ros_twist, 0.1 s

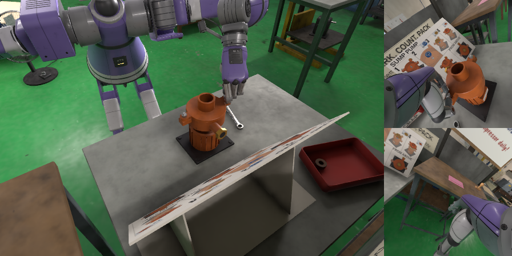R 420 -434 217, 0 0 -100, 100 0 0, 96, tips 15 -12 123, 21 106 124, 4 106 125, -13 107 122. L 509 238 141, 0 0 -100, -94 34 1, 6, tips 18 -32 106, 18 -60 108, 6 -44 65, -10 -42 58. Base. Camera 959 -34 550, -66 24 -71, 36 93 -2

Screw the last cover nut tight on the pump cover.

right_twist: {linear: {x: 0.000, y: 0.000, z: 0.000}, angular: {x: 0.00, y: 0.00, z: 0.00}}
right_gripper: {position: 0.096}
right_thumb: {thumb_x: 0.000, thumb_y: 0.000, thumb_z: 0.000}
right_index: {index_x: 0.000, index_y: 0.000, index_z: 0.000}
right_middle: {middle_x: 0.000, middle_y: 0.000, middle_z: 0.000}
right_ring: {ring_x: 0.000, ring_y: 0.000, ring_z: 0.000}
left_twist: {linear: {x: 0.000, y: 0.000, z: 0.000}, angular: {x: 0.01, y: 0.01, z: 2.07}}
left_gripper: {position: 0.010}
left_thumb: {thumb_x: 0.000, thumb_y: 0.000, thumb_z: 0.000}
left_index: {index_x: -0.005, index_y: -0.010, index_z: -0.001}
left_middle: {middle_x: 0.000, middle_y: 0.000, middle_z: 0.000}
left_ring: {ring_x: 0.000, ring_y: 0.000, ring_z: 0.000}
cmd_vel: {linear: {x: 0.000, y: 0.000}, angular: {z: 0.00}}
